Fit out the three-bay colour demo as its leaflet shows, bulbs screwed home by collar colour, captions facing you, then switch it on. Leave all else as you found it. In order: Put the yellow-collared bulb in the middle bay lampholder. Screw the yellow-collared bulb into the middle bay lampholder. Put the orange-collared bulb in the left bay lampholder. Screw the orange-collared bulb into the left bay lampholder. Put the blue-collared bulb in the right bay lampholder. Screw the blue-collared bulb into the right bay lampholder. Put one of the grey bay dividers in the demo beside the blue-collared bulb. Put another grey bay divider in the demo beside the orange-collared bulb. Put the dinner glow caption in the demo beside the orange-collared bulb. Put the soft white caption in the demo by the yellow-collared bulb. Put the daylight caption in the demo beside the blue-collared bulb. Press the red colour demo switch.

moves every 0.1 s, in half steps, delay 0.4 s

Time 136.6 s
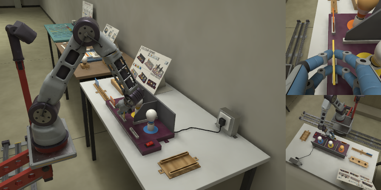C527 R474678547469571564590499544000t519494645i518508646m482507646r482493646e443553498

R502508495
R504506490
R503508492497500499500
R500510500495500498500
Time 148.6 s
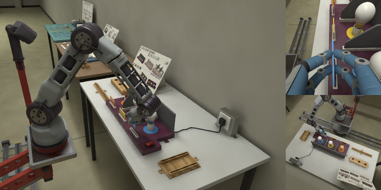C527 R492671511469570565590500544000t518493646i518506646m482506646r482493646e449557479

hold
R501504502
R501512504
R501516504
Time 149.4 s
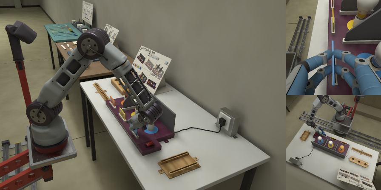C527 R493679510469570564590500544000t518493646i518506646m482506646r482493646e454561478

R500510496495502498500
R498512501491502495500
R497510503487500494500
R498508505487500494500
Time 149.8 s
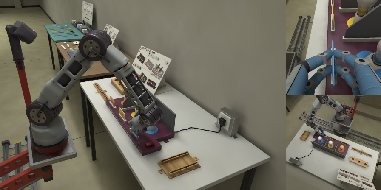C527 R494681509469570564590500544000t518493646i518506646m482507646r482493646e456562478

R499510503
R498508501
hold
hold
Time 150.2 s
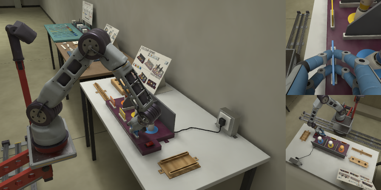C527 R493683510471575560590500544000t518493646i518506646m482507646r482493646e454561479

Rt500511495i500483492m500483492r500516492
R500504500t500501500i500499500m500499500r500501500
R500502500t500499500i500501500m500501500r500499500
hold
R498500501t500499499i500500499m500500499r500500499
Ri500500499m500500499r500500499
R500498500t500496500i500504500m500504500r500496500
R500496500t500491500i500510500m500510500r500491500
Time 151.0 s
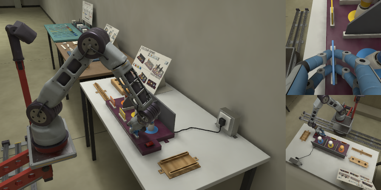C527 R493684510472576559590500543001t518491647i518508647m482508647r482491647e454561480

Ri500508500m500509500
R500496500t500496500m500505500r500495500
R501486497m500501500
R502470495
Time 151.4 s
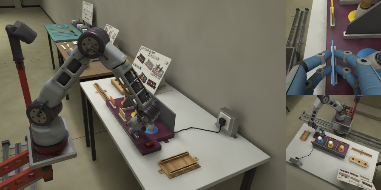C527 R493684510472576558590500543004t518489646i518510646m482510647r482490646e454560480

R505446491t500501500
R511432485501508497500
R528446472508530488500
R543472461514554477500
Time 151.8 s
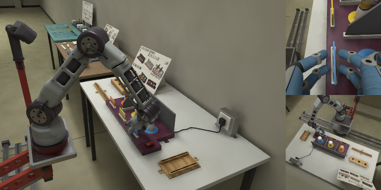C527 R493682509472576558590500543020t518482646i518517646m482518647r482482646e453560480

R556496452512566471500
R562508450505572470500
R571518446497574471500
R571520446490570474500
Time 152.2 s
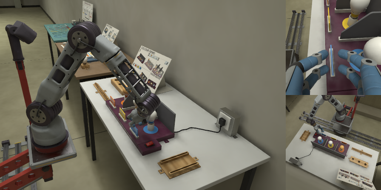C527 R497670506481576562594495534019t518483646i518518646m482518647r482482646e444554478

R551534460489548483500
R526540479493526492500
R512530493495512498500
R504512499
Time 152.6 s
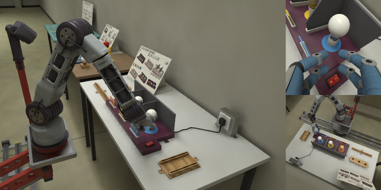C527 R511671496530572563595474484019t518483646i518518646m482518647r482482646e437551473

R500502500
hold
R498502501
R499512503
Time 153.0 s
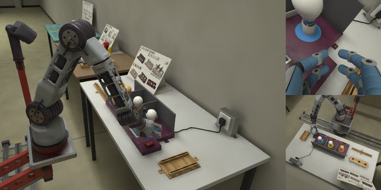C527 R519678489549572549587466464019t518483646i518518646m482518647r482482646e440552473

R498522505501498497500
R498524505
R499520503
R500516500
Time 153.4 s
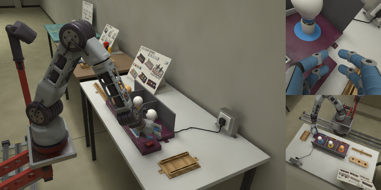C527 R519678489549572549586465464019t518483646i518518646m482518647r482482646e440552473

R500514500
R500512500
R500510500r500499501
R500506500
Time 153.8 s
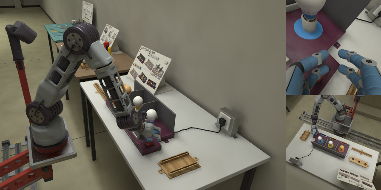C527 R519683490550571549586465464019t518483646i518518646m482518647r482482646e444555472

hold
Rr500497502
Rr500496502
R502500499t500497500i500502500m500502500r500493502
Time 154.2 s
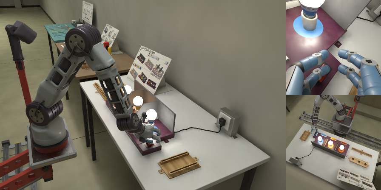C527 R519685490550571549586465464019t518483646i518518646m482518647r482485645e446556471

R501482497t500494500i500506500m500506500r500488502
R499456498t500491500i500509500m500509500r500483501
R492426497t500490500i500510500m500510500r500486500
R484410493t500490500i500511500m500511500r500491499
R477402490t500489500i500511500m500511500r500492499
R474408489i500509500m500509500
R476422488
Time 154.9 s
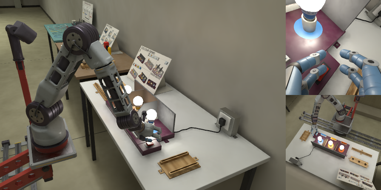C527 R519681490550571549586465464030t518477646i518523646m482523647r482475647e442554472

R484444491
R490470497
R497490499
hold
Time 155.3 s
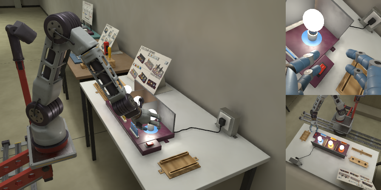C527 R514661488550571549586464464056t518464646i518535646m482535647r482464646e424544477

hold
hold
hold
hold
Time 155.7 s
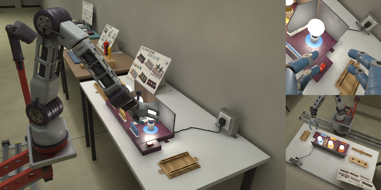C527 R512653487550571549586465464059t518463646i518538646m482538647r482462646e417542478

hold
R500500500498500501500
hold
hold
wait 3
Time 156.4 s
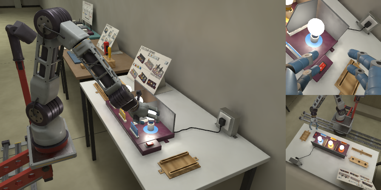C527 R512653487550572549586465464059t518463646i518538646m482538647r482462646e417542478

hold
hold
hold
hold
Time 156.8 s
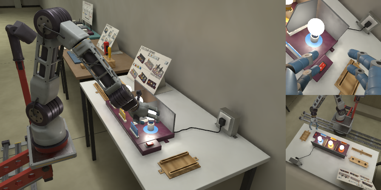C527 R512653487550572549586465464059t518463646i518538646m482538647r482462646e417542478

hold
hold
hold
hold
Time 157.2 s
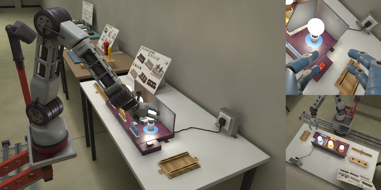C527 R512653487550572549586465464059t518463646i518538646m482538647r482462646e417542478

done
